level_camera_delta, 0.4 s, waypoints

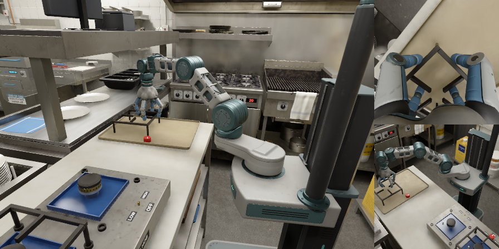R -205 428 1155, 0 100 0, -20 0 -98, 93, tips 0 -55 157, 57 0 158, 0 57 158, -55 0 158. Base. Camera 1400, 1 39 92, 100 -2 0

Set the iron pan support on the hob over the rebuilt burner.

R500463475500501500485t500530491i452500484m500453484r545500484 B500500500
